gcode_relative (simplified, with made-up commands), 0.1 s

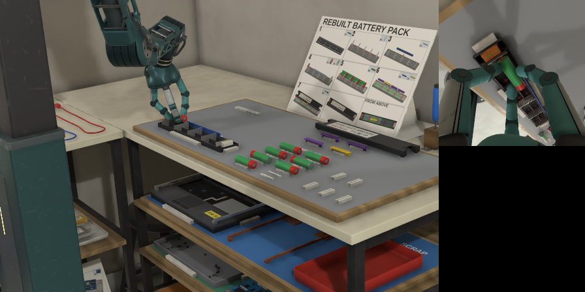R 424 294 56, 24 -8 -97, 48 -86 19, 30, tips 0 -27 153, 14 8 155, -24 14 153. Base. Camera -549 -1343 594, 53 79 -32, 81 -58 -6

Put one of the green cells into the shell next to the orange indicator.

G91 G1 X0.0 Y0.3 Z-0.5 A0.2 B0.0 C0.0 S14.9
